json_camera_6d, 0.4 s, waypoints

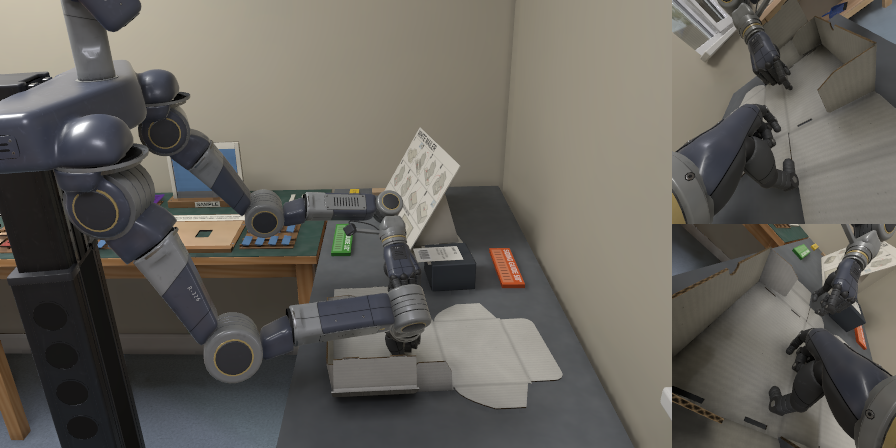R 121 285 1183, 6 90 43, -1 -43 90, 39, tips 17 11 115, 14 87 118, 6 43 74, -10 40 66, -21 39 60. L 143 187 1363, 7 96 25, -16 -24 96, 30, tips 16 -16 107, 16 -78 108, 6 -43 74, -10 -40 66, -22 -39 60. Base. Camera 749, -5 -92 -40
{"right": {"position": [0.121, 0.285, 1.183], "rotation": [-0.998, 0.062, 0.021, -0.007, -0.426, 0.905], "gripper": 0.039, "thumb": [0.017, 0.011, 0.115], "index": [0.014, 0.087, 0.118], "middle": [0.006, 0.043, 0.074], "ring": [-0.010, 0.040, 0.066], "little": [-0.021, 0.039, 0.060]}, "left": {"position": [0.143, 0.187, 1.363], "rotation": [-0.985, 0.108, -0.134, -0.157, -0.240, 0.958], "gripper": 0.030, "thumb": [0.016, -0.016, 0.107], "index": [0.016, -0.078, 0.108], "middle": [0.006, -0.043, 0.074], "ring": [-0.010, -0.040, 0.066], "little": [-0.022, -0.039, 0.060]}, "base": [0.000, 0.000, 0.000]}

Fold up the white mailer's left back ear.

{"right": {"position": [0.119, 0.306, 1.189], "rotation": [-0.999, 0.045, 0.017, -0.003, -0.417, 0.909], "gripper": 0.039, "thumb": [0.016, 0.008, 0.117], "index": [0.015, 0.082, 0.120], "middle": [0.006, 0.043, 0.074], "ring": [-0.010, 0.041, 0.066], "little": [-0.021, 0.039, 0.059]}, "left": {"position": [0.177, 0.203, 1.383], "rotation": [-0.983, 0.117, -0.143, -0.166, -0.225, 0.960], "gripper": 0.030, "thumb": [0.016, -0.016, 0.106], "index": [0.016, -0.078, 0.108], "middle": [0.006, -0.043, 0.074], "ring": [-0.010, -0.040, 0.066], "little": [-0.021, -0.039, 0.059]}, "base": [0.000, 0.000, 0.000]}
